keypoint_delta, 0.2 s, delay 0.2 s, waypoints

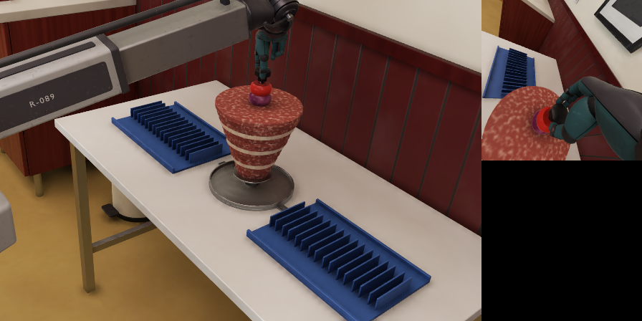R 93 535 1336, 2 100 1, -2 -1 100, 38, tips 15 20 122, 24 72 123, 6 73 124, -8 31 78, -18 32 70. Base. Camera 886, 4 52 86, 100 -7 0

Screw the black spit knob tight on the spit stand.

R501501501468499526528499468t504530490i498485496m500484493r500499495l502500495 B500501500
